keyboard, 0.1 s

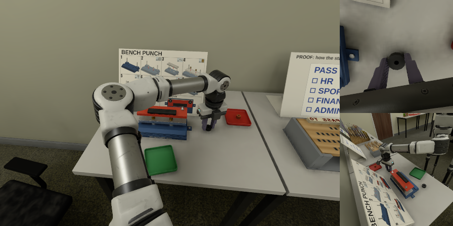R 170 496 498, 0 100 0, 96 0 29, 31. Base. Head 5 40. Camera 515, 0 64 77, 100 0 0

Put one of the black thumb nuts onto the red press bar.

> a1 r10 q2 x10
